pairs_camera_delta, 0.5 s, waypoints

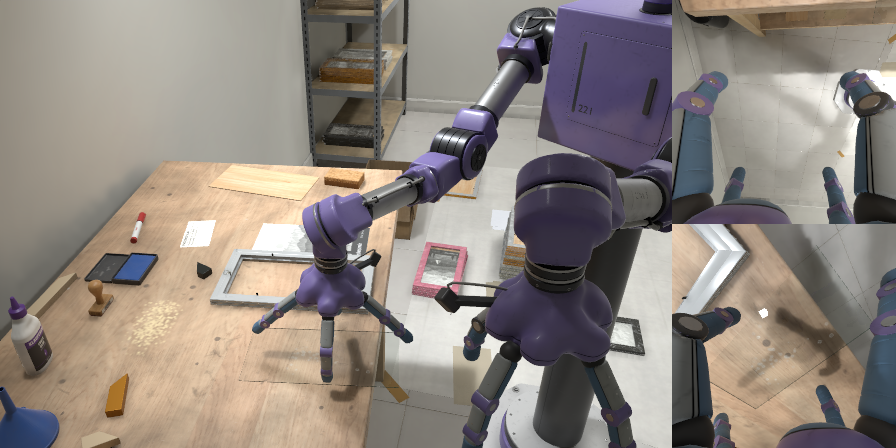R -8 226 1151, 1 84 54, -10 53 -84, 162, tips 0 -91 179, 146 0 158, 0 91 179, -147 0 157. L 244 211 705, 9 86 50, -55 -38 74, 195, tips 0 110 179, 110 0 179, 0 -110 179, -110 0 179. Camera 855, -4 -84 -54

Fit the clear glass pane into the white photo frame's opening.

R: position x=+1 y=+27 z=+17 rotation rx=+0.0 ry=-0.2 rz=-0.2 grip=-1 thumb thumb_x=+0 thumb_y=+0 thumb_z=+0 index index_x=-1 index_y=+0 index_z=+0 middle middle_x=+0 middle_y=+0 middle_z=+0 ring ring_x=+0 ring_y=+0 ring_z=+0 | L: position x=+0 y=+0 z=+0
